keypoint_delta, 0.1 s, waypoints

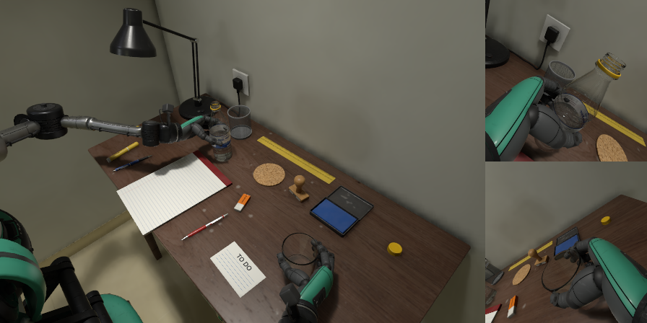R 78 617 366, -30 31 90, 95 0 31, 68, tips 15 8 125, 21 91 126, 4 92 125, -13 92 121, -28 91 108. L -113 597 789, 88 43 -18, -20 1 -98, 59, tips 15 -7 125, 21 -78 126, 4 -83 125, -13 -81 122, -28 -90 109. Camera 688, -5 67 74, 100 8 0

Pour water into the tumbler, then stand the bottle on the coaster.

R500500499514501504486501495t501528497i500483500m500493500r500496500l500501500 L500499500504502518497501480t502473497i500510499m500508499r500503500l500499500
